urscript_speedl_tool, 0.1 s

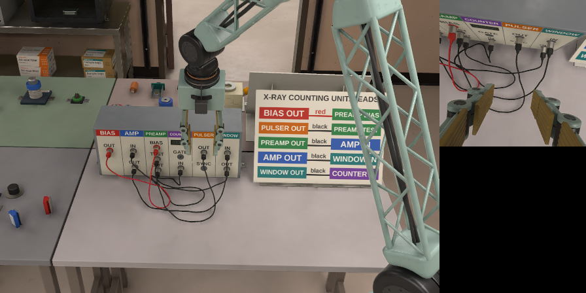R -34 864 1203, 0 99 14, 100 1 -1, 63. Camera 1087, 1 58 81, 100 -2 0

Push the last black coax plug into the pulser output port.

speedl(in_tool([-0.054, -0.001, -0.012, -0.01, 0.02, 0.00]), a=5)
rq_move(114)
